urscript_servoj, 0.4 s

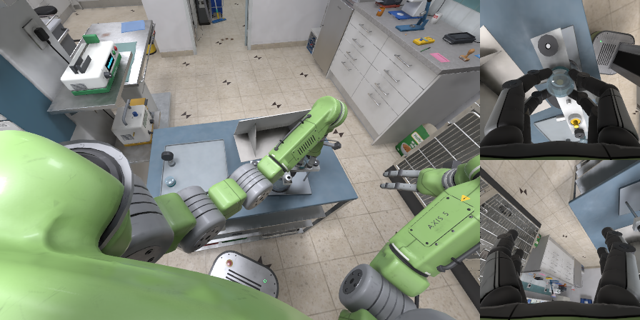R joints 20 -26 86 76 125 142 14, 494 -352 341, 41 -15 -90, 3 99 -15, 126, tips 18 -74 147, 18 74 147, -18 74 147, -18 -74 147. L joints -27 30 26 57 117 151 151, 561 -48 206, 0 0 -100, -99 -11 0, 23, tips 18 20 145, 18 -19 146, -18 -19 145, -18 20 146. Torso joints 842. Base. Head 23 57. Camera 98 26 825, 50 21 -84, 39 -92 0
servoj([0.3567, -0.4530, 1.5017, 1.3224, 2.1762, 2.4766, 0.2475]) # right
rq_move(0) # right
set_thumb([0.018, -0.074, 0.147]) # right
set_index([0.018, 0.074, 0.147]) # right
set_middle([-0.018, 0.074, 0.147]) # right
set_ring([-0.018, -0.074, 0.147]) # right
servoj([-0.4739, 0.5262, 0.4551, 1.0029, 2.0482, 2.6314, 2.6316]) # left
rq_move(208) # left
set_thumb([0.018, 0.020, 0.145]) # left
set_index([0.018, -0.019, 0.146]) # left
set_middle([-0.018, -0.019, 0.145]) # left
set_ring([-0.018, 0.020, 0.146]) # left
set_torso([0.842])
set_base([0.000, 0.000, 0.0000])
set_head([0.4056, 0.9984])

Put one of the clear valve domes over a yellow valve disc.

servoj([0.3556, -0.4474, 1.4992, 1.3176, 2.1764, 2.4753, 0.2491]) # right
servoj([-0.4719, 0.5368, 0.4317, 1.0056, 2.0683, 2.6086, 2.6494]) # left
rq_move(239) # left
set_thumb([0.018, 0.009, 0.142]) # left
set_index([0.019, -0.003, 0.140]) # left
set_middle([-0.017, -0.004, 0.140]) # left
set_ring([-0.017, 0.003, 0.139]) # left
set_base([0.000, 0.000, 0.0001])
set_head([0.4042, 0.9984])
